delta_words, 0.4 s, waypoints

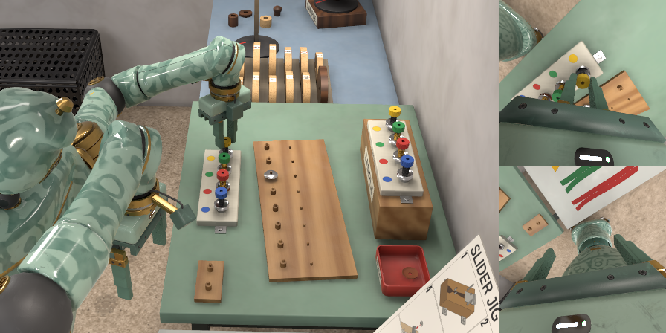R -157 783 780, 0 100 0, -32 0 -95, 110. L -49 944 1331, -1 100 0, 77 0 63, 24. Base. Camera 1014, 0 61 79, 100 -1 0

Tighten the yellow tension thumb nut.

R right 0 L right 0 ccw 4 close 14 B500500500
